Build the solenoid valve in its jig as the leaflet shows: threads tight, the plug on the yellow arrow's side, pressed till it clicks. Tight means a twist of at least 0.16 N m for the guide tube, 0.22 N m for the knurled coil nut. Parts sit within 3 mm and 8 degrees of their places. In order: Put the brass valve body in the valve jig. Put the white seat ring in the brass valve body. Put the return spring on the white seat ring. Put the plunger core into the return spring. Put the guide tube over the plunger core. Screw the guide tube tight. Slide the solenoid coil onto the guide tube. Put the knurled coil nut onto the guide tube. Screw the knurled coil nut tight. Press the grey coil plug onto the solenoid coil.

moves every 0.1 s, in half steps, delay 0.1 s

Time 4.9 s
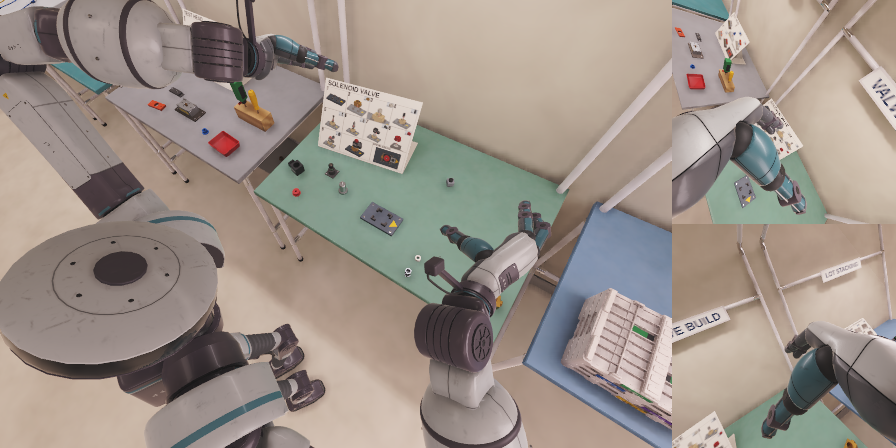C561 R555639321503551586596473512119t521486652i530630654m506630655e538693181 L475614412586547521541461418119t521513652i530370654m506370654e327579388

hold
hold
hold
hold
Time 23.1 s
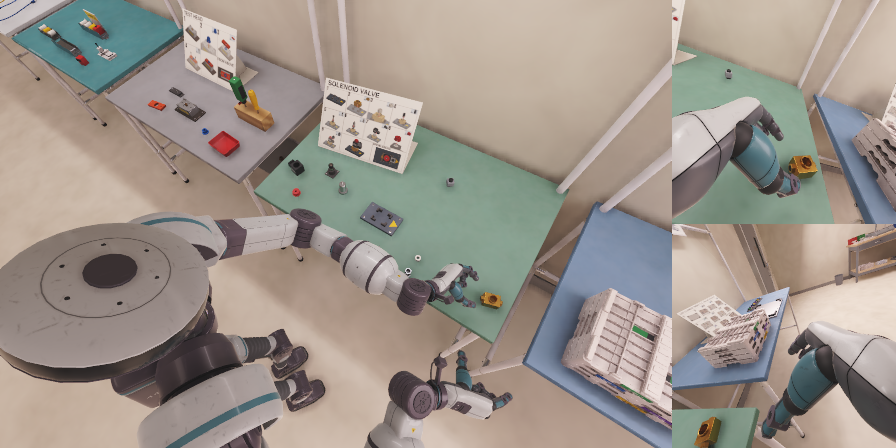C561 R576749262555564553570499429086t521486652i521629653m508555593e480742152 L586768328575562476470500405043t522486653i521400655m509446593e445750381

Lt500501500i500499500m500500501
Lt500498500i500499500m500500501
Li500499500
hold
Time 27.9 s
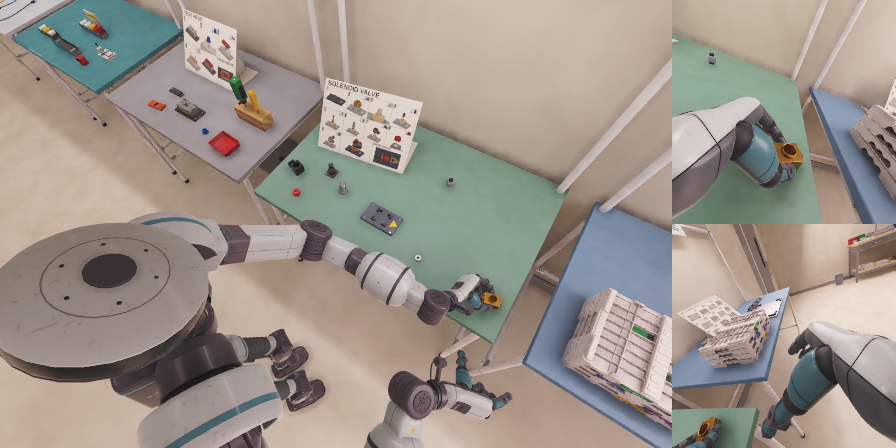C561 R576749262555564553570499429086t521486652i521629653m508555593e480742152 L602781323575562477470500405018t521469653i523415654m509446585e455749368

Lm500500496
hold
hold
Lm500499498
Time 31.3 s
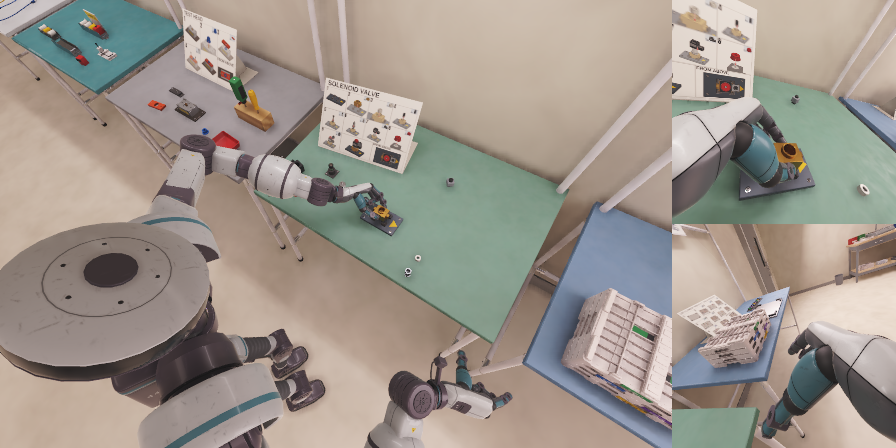C561 R576749262555564553570499429086t521486652i521629653m508555593e480742152 L515771409563563455443499418019t522469653i523415654m509444579e356709435

hold
hold
hold
hold
hold
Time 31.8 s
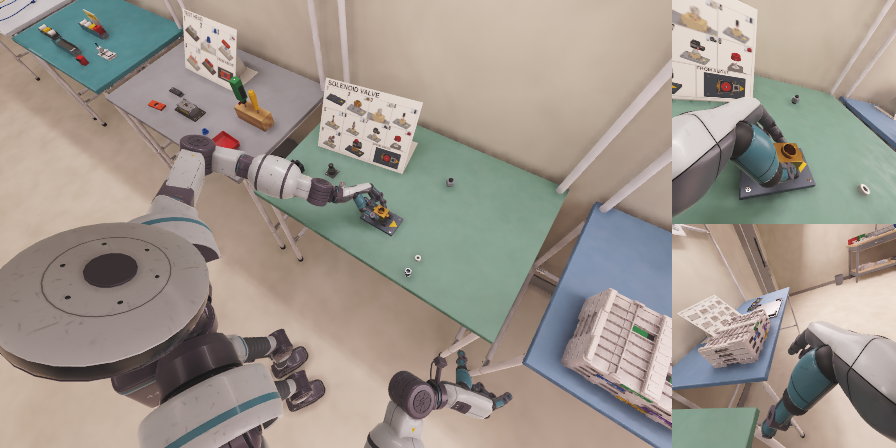C561 R576749262555564553570499429086t521486652i521629653m508555593e480742152 L515771409563563455443499418019t522469653i523415654m509444579e356709435

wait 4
L499500502
L500504503500500497500
L503508502
L503508502497500498500
L502506504
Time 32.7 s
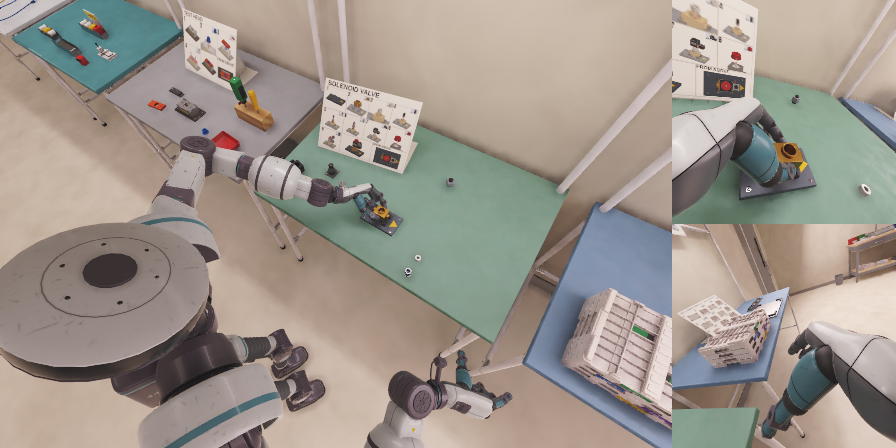C561 R576749262555564553570499429086t521486652i521629653m508555593e480742152 L515773409564562455443499418019t522469653i523415654m509444579e357710434

L500506503
L499506502501500498500
L497504500
L498504499
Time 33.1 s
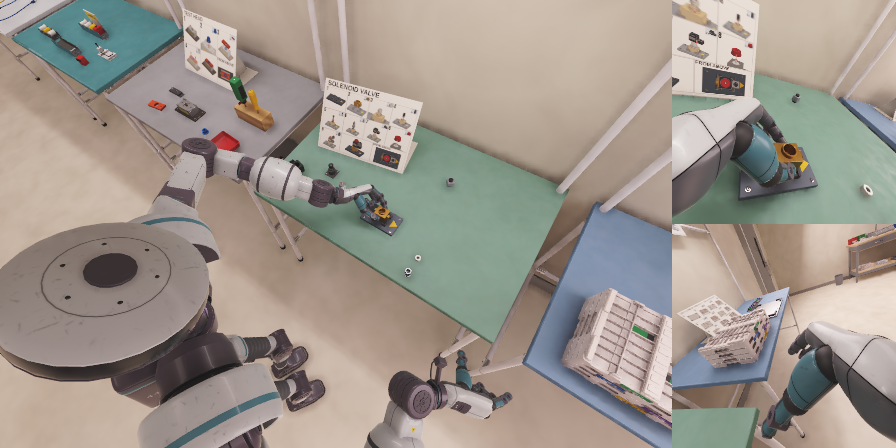C561 R576749262555564553570499429086t521486652i521629653m508555593e480742152 L516774410564561454442499418019t522469653i523415654m509444579e356712433

L500504500
L500508500
L498508499
L498508499
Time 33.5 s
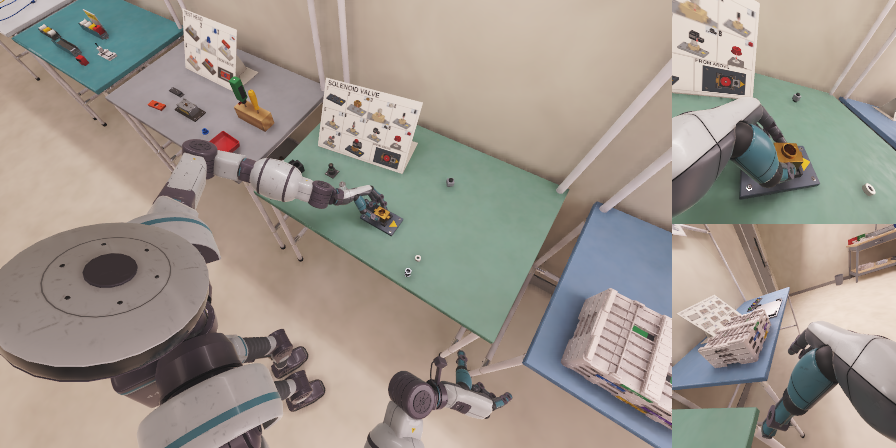C561 R576749262555564553570499429086t521486652i521629653m508555593e480742152 L516776409565561454443500418019t522469653i523415655m509444579e357713433

L497504500
L497504500
L500502500
L500502500
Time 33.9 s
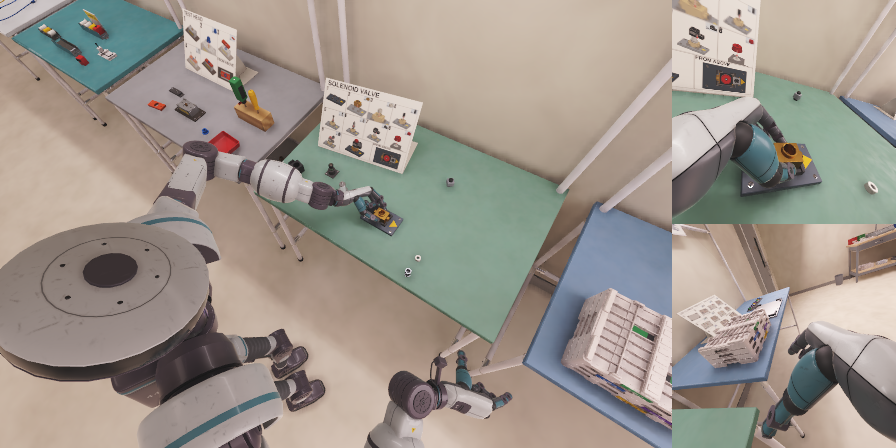C561 R576749262555564553570499429086t521486652i521629653m508555593e480742152 L516778409565561454442500418019t522469653i523415655m509444579e357714432

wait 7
L500498500
hold
hold
hold
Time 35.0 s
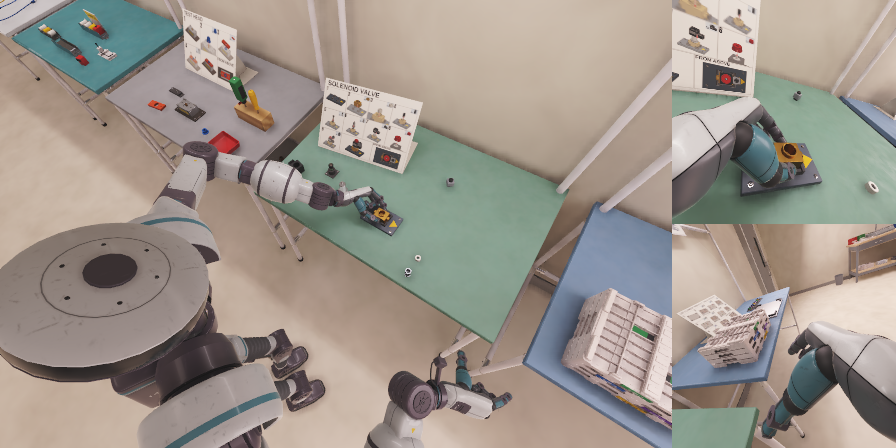C561 R576749262555564553570499429086t521486652i521629653m508555593e480742152 L516778409565561454443500418019t522469653i523415655m509444579e357714432

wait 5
L500500500t502487497i501513497
Lt501500500i500501500
Lt500501500i500499500
hold
Lt501500500i500499500
Lt500501500i500499500
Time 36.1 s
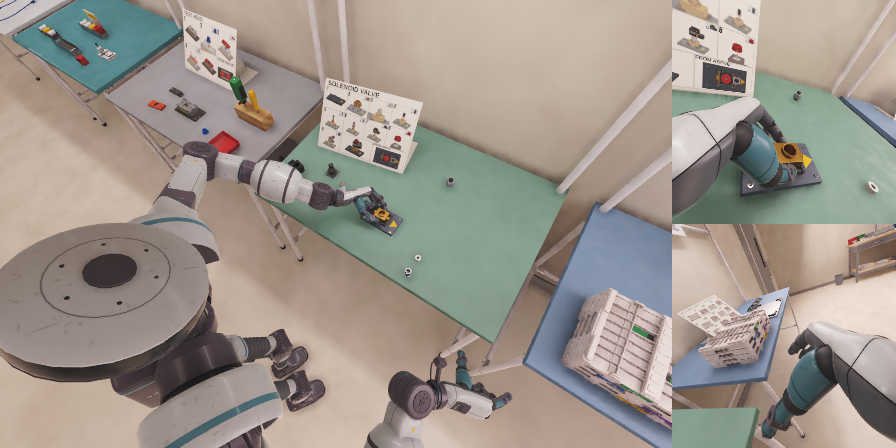C561 R576749262555564553570499429086t521486652i521629653m508555593e480742152 L516778409565561454443500418023t522472653i523412655m509444579e357714432

Lt500505500i499495500m500500501
Lt500506500i499494500m500501506
Lt500504500i499496500m500502509
Li500499500m500502509
Li500501500m500500507
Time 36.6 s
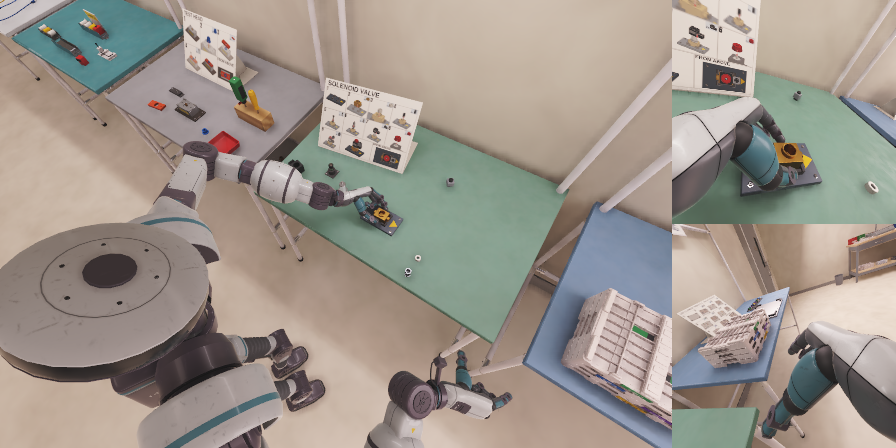C561 R576749262555564553570499429086t521486652i521629653m508555593e480742152 L516778409565561454443500418029t522476653i522407655m509446587e357714432

Lm500500505
Lt500499500
Lm500500502
hold
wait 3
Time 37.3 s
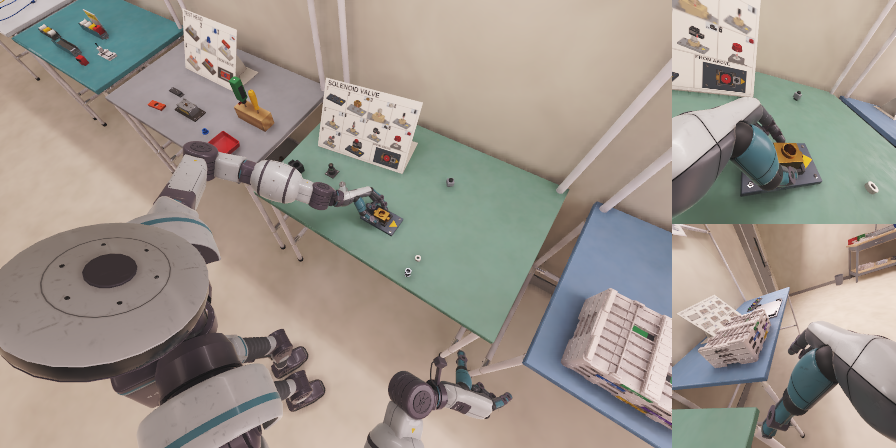C561 R576749262555564553570499429086t521486652i521629653m508555593e480742152 L516778409565561454443500418028t522476653i522408655m509446592e357714432

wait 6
R492502514500496500500t500502501i500491502 L495488504t499502500i499498500
R482506529500490500500t500505501i500487502 L491472505500502500500t499504500i499497500
R468510551501482498500t500509501i500485501e501508508 L495452494502504501500
R458516571501476498500t500511501i500488500e504510511 L505440474500508503500t500497500i500503500
